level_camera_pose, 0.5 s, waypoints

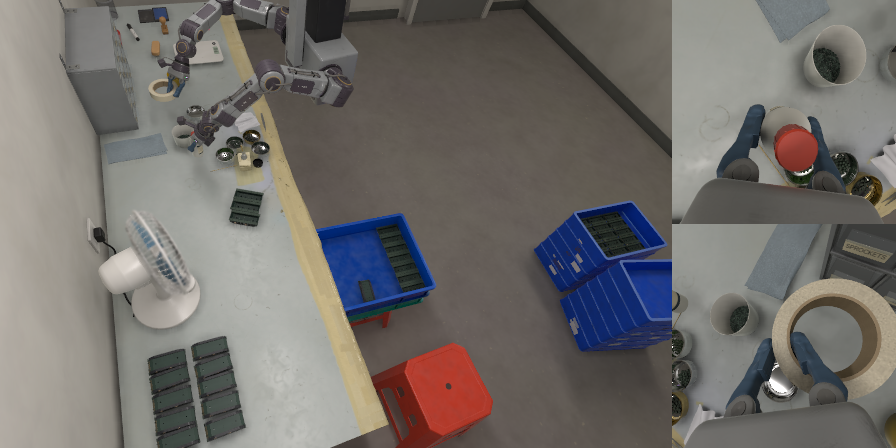R -514 1156 1343, -30 76 -57, -88 0 47, 15. L -386 1189 1106, -46 87 19, 39 0 92, 41. Base. Camera 1296, 11 83 55, 99 -13 0
R372789586470576443412500547015 L403797526454587519539500592041 B500500500

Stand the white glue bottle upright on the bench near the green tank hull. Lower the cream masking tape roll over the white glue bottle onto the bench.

R388784582495577436400500508000 L406782526454587519539500592032
